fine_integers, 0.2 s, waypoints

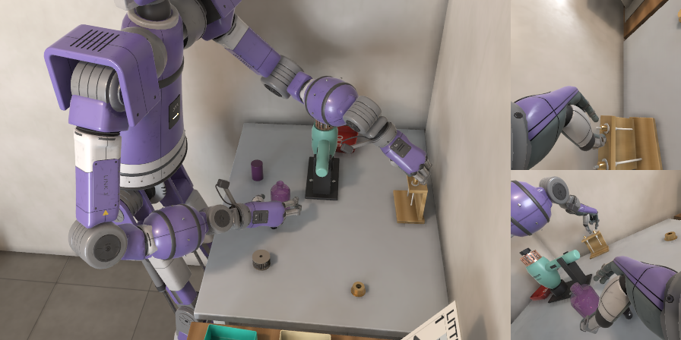R 263 80 57, -9 88 -47, 99 11 0, 77, tips 15 2 124, 24 93 126, 6 96 125, -10 40 66. L 587 194 139, 31 44 -84, -85 52 -4, 15, tips 15 -25 124, 16 -68 126, 6 -43 74, -10 -41 66. Base. Camera 676 -915 1075, -33 69 -65, 92 39 -5
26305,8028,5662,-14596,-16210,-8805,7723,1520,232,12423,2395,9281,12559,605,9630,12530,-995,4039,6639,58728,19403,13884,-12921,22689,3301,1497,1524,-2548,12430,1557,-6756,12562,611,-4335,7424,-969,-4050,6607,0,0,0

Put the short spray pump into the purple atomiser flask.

26028,9751,4761,-14616,-16207,-8794,5566,1520,1632,12423,2395,8181,12559,605,8430,12530,-993,4040,6630,58730,19403,12985,-12910,22680,3293,913,1524,-2949,12430,1552,-6270,12563,626,-4349,7486,-969,-4058,6608,-20,5,1
